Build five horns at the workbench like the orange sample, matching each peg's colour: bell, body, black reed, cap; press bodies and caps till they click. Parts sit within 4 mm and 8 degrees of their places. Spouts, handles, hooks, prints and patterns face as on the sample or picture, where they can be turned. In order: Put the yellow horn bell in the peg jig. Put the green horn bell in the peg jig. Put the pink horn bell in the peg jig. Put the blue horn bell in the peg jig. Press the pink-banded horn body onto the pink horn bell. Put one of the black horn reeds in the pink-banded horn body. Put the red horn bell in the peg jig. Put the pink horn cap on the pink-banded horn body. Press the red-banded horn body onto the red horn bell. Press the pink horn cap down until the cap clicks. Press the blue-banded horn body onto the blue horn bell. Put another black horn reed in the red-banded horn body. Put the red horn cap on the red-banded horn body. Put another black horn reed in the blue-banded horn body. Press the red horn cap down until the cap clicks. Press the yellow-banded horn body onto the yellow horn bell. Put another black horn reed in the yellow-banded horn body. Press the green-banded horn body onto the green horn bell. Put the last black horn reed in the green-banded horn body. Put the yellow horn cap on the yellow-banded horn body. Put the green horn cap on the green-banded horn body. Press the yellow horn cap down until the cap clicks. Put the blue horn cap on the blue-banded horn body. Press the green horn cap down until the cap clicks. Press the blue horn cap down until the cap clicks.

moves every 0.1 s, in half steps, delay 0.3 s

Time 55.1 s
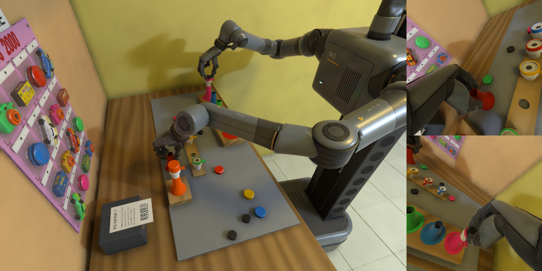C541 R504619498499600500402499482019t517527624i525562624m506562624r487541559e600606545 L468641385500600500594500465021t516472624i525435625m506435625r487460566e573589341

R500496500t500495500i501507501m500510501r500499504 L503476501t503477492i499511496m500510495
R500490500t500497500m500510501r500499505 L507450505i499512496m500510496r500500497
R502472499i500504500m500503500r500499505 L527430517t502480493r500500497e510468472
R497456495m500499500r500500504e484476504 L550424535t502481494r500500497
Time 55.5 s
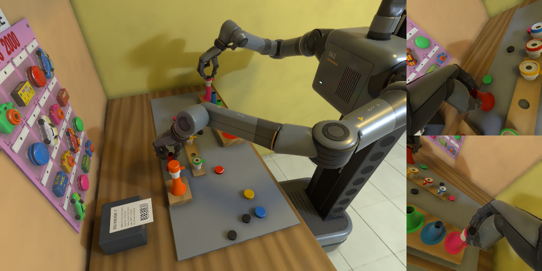C541 R504619498499600500402499483027t517523623i525567624m506568624r487541560e600606545 L468640385501600500594499465016t517469623i525436624m506438624r487460565e573589340

R484456482i500501500 L570438547t502480493r500500497
R469468467t500498500i500503500m500501500 L583454556t503478493i499513496m500511496r500500497
R450496452t500497500i500504500m500503500r500500501 L589470557t503477492
R437522440 L591474561m500512495r500499498
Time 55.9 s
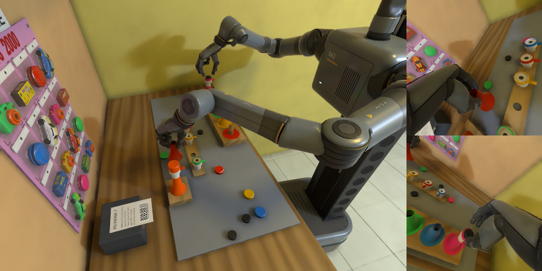C541 R503612497499600500402499483034t517521624i526572624m506573624r487540565e596601545 L475626390500600500594500465016t516470623i525436624m506438624r487460561e576583333

R434540435 L589476562t503478492m500511495
R434546435 L592476563t502479493r500499499
R437550436 L594478563t502480493i499512496m500510495r500499499e503490494
R437552436 L592482563t502481494m500509496r500499499
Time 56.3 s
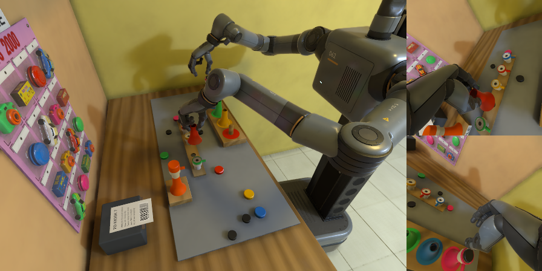C541 R492613486500600500402500483040t517519624i526575624m506575624r487540567e582600539 L494618403500600500594500465016t516469623i525436625m506438625r487459558e580582328

R437556436 L589488562i499511497r500499499
R438558438500500500500 L585498559r500499499
R445562443 L564512543t502481494
R453562450 L539520527t502482494
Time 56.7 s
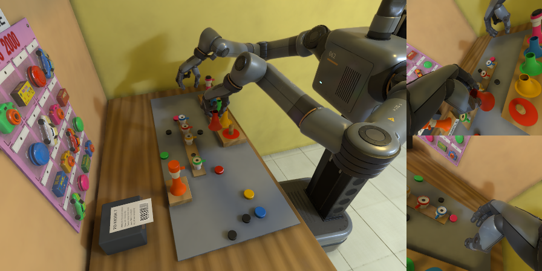C541 R478623472499600500402500482040t517518624i526576624m506575624r487540567e570605526 L514614416500600500594500466016t516470623i525436624m506438624r487458557e580581328

R468556465 L520514512i499510497m500508497
R481544481 L506506503t501489497i499507498m500505498
R494526492
hold
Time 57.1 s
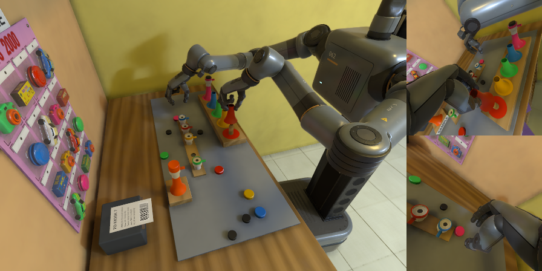C541 R467636461500600501402500482040t517518624i526576624m506575624r487540567e564608515 L526616424500600500594500465016t516470623i525436625m506438624r486457556e579583330

Lt501488497
hold
hold
R499522503 L501518497501502502500
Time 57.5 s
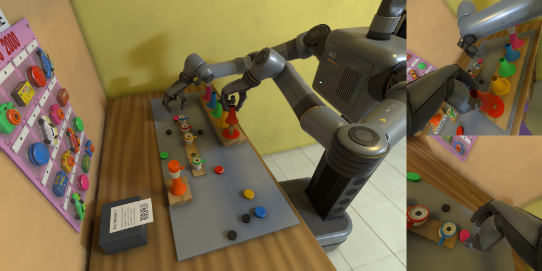C541 R465640459500600501402500482040t517518624i526576624m506575624r487540567e564609513 L527617424501600500594499465017t516470623i525436625m506438625r486457556e579584330

R499544503503500501500 L503538496504502503500
R501550502 L501552497
R500540500 L499554498e509522495
R500534500 L500548500
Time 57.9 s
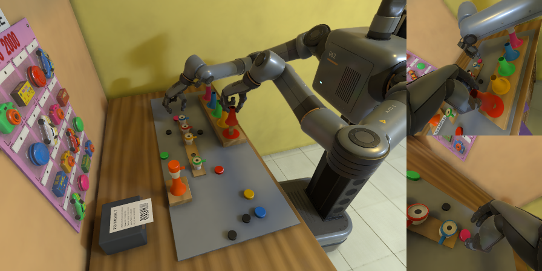C541 R465645460499600501402500482040t517518624i526576624m506575624r487540567e564611513 L527621424500600501593501464017t516471623i525436625m506438625r486457556e580586329

R500526500 L500536500
R500514500 L501526502
L502520499
L502512499
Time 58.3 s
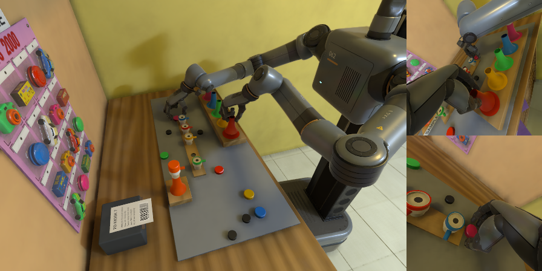C541 R465653460499600502402500482040t517518624i526576624m506575624r487540567e566613512 L526631424500600502593501464017t516471623i525436625m506438625r486457556e582590328

L500504500
hold
Lt502485496i499509498m500506498
Lt502482494i499510497m500508497
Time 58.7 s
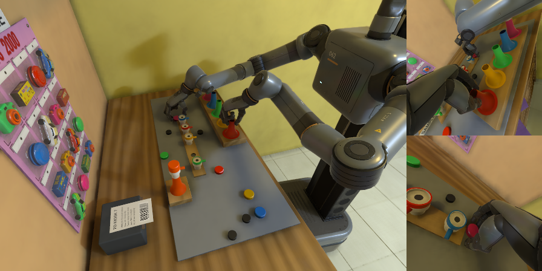C541 R465653460499600502402499482040t517518624i526576624m506575624r487540567e566613512 L527634424500600502594501465017t516470623i525436625m506438625r486457556e582592328

R500502500 Lt502481494
R500504500
Lt502486496i499509497m500506498
Lt502489497i499507498m500505498
Rt500499500
Lt502487497m500506498
Rt500503500i500498500m500497500 Lt501489497i500506498m500505498
R500502500t500505500i500496500m500495500 L500500500t500496499i500502499m500502499
Ri500496500 Lt500501500i500499500m500499500
Rt500505500i500496500m500495500 Li500499500m500499500
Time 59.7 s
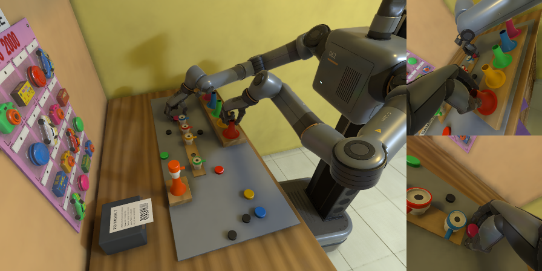C541 R465653460499600502402500482040t517518624i526575624m506575624r487540567e566613512 L527634424499600502593501465017t516470623i525436625m506438625r486457556e582592328

Rt500505500i500496500m500495500 Lt500502500i500498500m500498500
Rt500505500i500496500 L498500501t500502500i500498500m500498500
R498502501t500506500i500496500 Lt500506500i501494500m500493500r500501502
Rt500503499i500501500 Lt500506500i501494500m500492500r500501505
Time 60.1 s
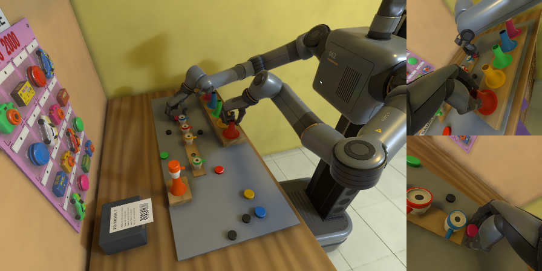C541 R465653460499600502402500482032t516520624i526570624m506568625r487540567e566613512 L527634424500600502593501465021t516472623i525434625m506436625r486457556e582592328

R498498501t501515497i500496499m500494498r500500498 L500496500r500503506
R498478501t502525493i499490497m500489496r500500497 L500478500m500497500r500502506
R501452502t503527492i499487497m500487495 L496458500r500501505
R512424510500496500500i499487496m500486494r500500497 L483450502r500500504
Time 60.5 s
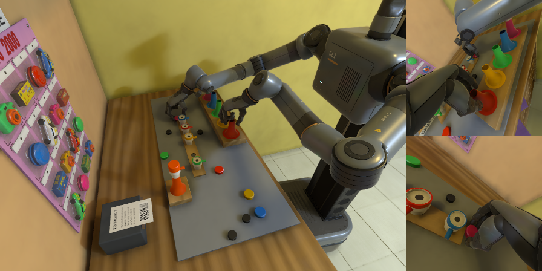C541 R465653460499600502402500482028t517523624i525569624m506567625r487540566e566613512 L527633424500600502593501464034t516478623i526428625m506428625r487459561e582592328

R525410521500494500500t502522494i499488497m500487495r500500497 L467456506t501502500i500498500m500498500
R537410537500490500500t502520494i499489497m500488495 L439472512498502501500t501504500i500497500m500497500
R548420549500488500500t502519495i499491498m500490497r500500497 L414490516r500500501e468482542
R557428556500486500500t501516496i499492498m500492497 L401500518500502500500i500498500
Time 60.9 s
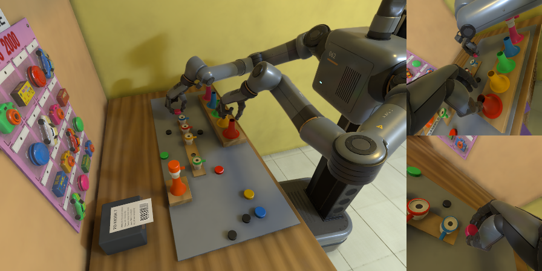C541 R467638462499600502402499480025t517525623i525567624m506566624r487540562e565609516 L523624424500600502593501465036t516479623i526427625m506427625r487460566e580588330

R561434560499484498500t501515496i499493498r500500497e545468569 L398502517500502500500
R565436563499482498500t501513497m500493497r500501497 L400506516
R567438562500482500500t501512497i500494498 L400510516
R568440564502482499500i500494499 L405518516498500501500
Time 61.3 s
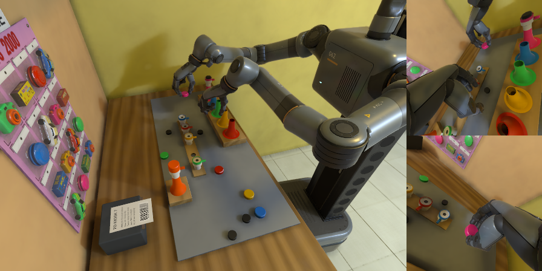C541 R479622474498600501405499470025t517525623i525568624m506566625r487540559e573603530 L503623428500600501593500463042t517482623i526424625m506424625r487460567e572585340

R567444567501484497500r500501499 L414526513
R566452565499484498500t501515497i499493499m500492498 L439532509
R561462560499484498500t501516496m500491497r500501499 L466534504
R548484545501488497500 L487522500
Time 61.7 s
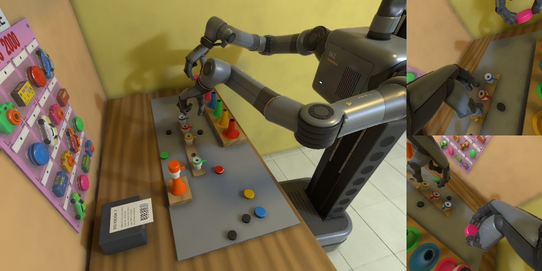C541 R493610488498600502409499459026t517524623i525568624m506566624r487542557e586597542 L482627432501600500593499463042t517482623i526424625m506424625r487460567e567584356

R531504529501492497500t501514497m500492497
R514510513t501513497 L499502498501502502500
R503504505t501512497i500494498m500493497
L500500500500500500500
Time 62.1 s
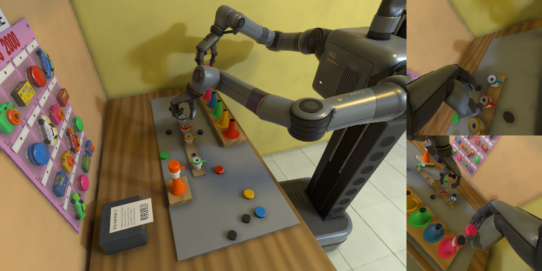C541 R503605498498600501413499451026t517524623i525567625m506566625r486543556e596596547 L478631433500600500593500463042t517482623i526424625m506424625r487460567e566586360

Rt501511498
Rt501514497
Rt501517496i499493498m500492497
Rt501518496
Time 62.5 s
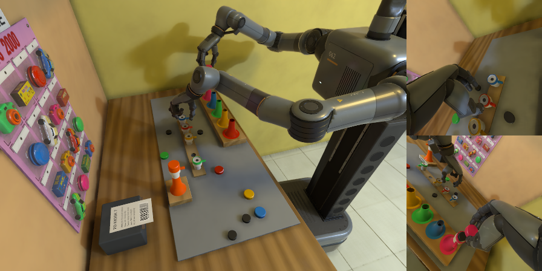C541 R504606498499600501413500450026t517523623i525567624m506565624r486543556e597596548 L478631432500600500593500462042t517482623i526424625m506424625r487460567e566586359

hold
R500504500 L500504500
R500520500 L500520500e502502499
R500538500497498499500t501516496 L501538497
R498544501 L499544498500498500500
R498542501499500498500 L500544500
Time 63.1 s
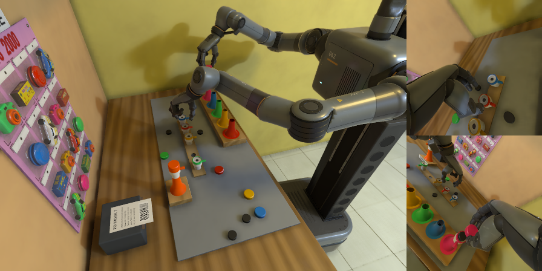C541 R504608498499600501413500450025t516524624i525567624m506566624r486543556e597597548 L478633433500600500593500462042t517482623i526424625m506424625r487460567e566586360

R500532500t501515497 L500534500
R500520500 L502524499
R500508500 L502512499
Ri500494499m500493498
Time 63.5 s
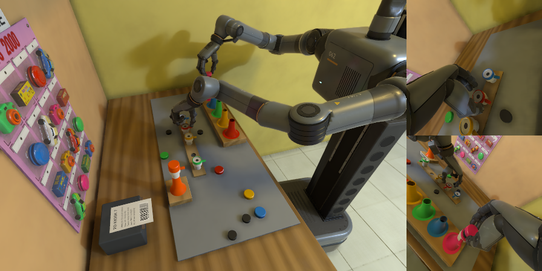C541 R503617499500600500414500450026t516524624i525567624m506566624r486543556e600601547 L478642432500600500593500463042t517482623i526424625m506424625r487460567e567590360

Rt501514497
hold
R502500499t501510498i500495499m500494498 Lt500497500i500503500m500503500
R502502499t500503499i500498499m500498499 L500500500t500491501i499509500m500509500
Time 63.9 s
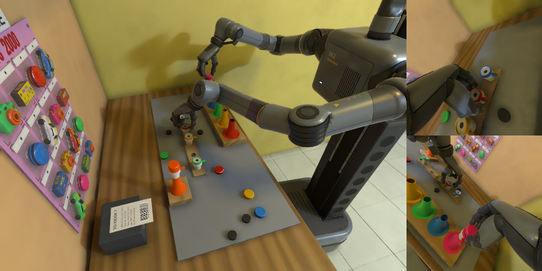C541 R503618499500600500414500450026t516524624i525567624m506566625r486543556e600601547 L478644432500600500593500463042t517482623i526424625m506424625r487460567e567591361

R500504500t500499500i500501500m500501500 L500502500t500488501i499513500m500513500
Rt500499500 Lt500489500i499511500m500511500
Rt500499500i500502500m500502500 Lt500498499i500501499m500501499
Rt500498500i500503500m500503500 Lt502482494i500507497m500506496r500500498
Rt500495500i501506500m500508500r500499502 Lt503468488i499514495m500513493r500500497
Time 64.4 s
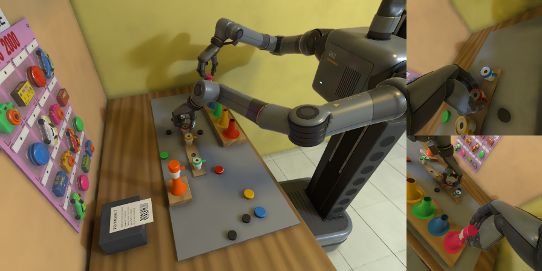C541 R504618499500600500414500450029t516522624i525568624m506567625r486543556e600601547 L478644432500600500593500463028t517477625i525432625m506432626r487460567e567591361

Ri501506500r500499505 Lt505459482i498520493m500519491
Rt501497500i500504500r500497506 Li498521492m500520491r500500497
R502492499r500498506 Li498522493m500521491r500500497
R499484498r500499505 Lr500500497
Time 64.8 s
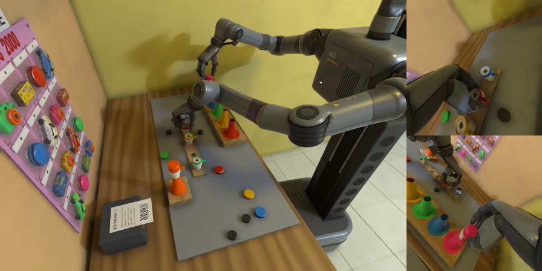C541 R503618499500600500414500450037t516519624i526573624m506572625r487542557e600601547 L478644432500600500593500463026t517474623i525432625m506432624r487460565e567591361

R498480496r500500504 Lr500500497
R495480496t500501500
R489488492499500503500 Li498523492r500499497
R483496489
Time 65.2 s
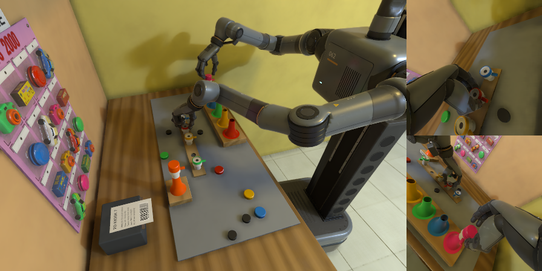C541 R503616498500600500414500450041t517517624i526575624m506575625r487540564e599600547 L478644432500600500593500463025t517473623i525432625m506432625r487460561e567591361

R478502484499498503500r500500501
R476504485 Lr500499499
R485510492499500503500
R495514498
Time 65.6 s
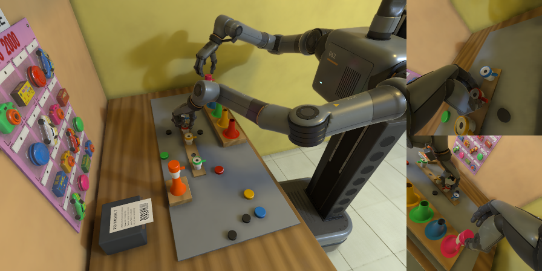C541 R500614497499600500414499450040t517518624i526575624m506575625r487540566e596600546 L478644432500600500593500463025t517473623i525432625m506432625r487459558e567591361

R501520502 Lr500499499
R499528503
R495534503
R495540503t499500500
